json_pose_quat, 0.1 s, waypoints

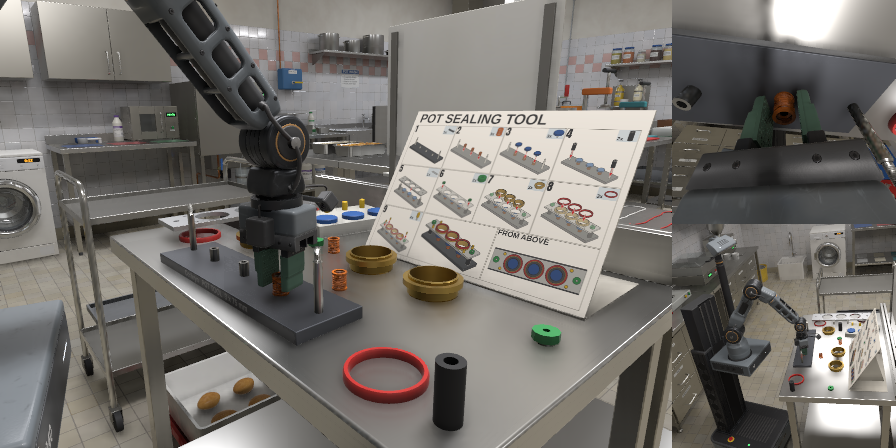R 451 120 44, 0 0 -100, 54 -84 0, 31. Base. Camera 258 -461 273, 42 87 -24, 90 -44 -1
{"arm": {"position": [0.451, 0.120, 0.044], "rotation": [0.002, 0.959, 0.283, -0.002], "gripper": 0.031}, "base": [0.000, 0.000, 0.000]}

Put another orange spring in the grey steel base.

{"arm": {"position": [0.452, 0.120, 0.060], "rotation": [0.001, 0.959, 0.283, -0.006]}}
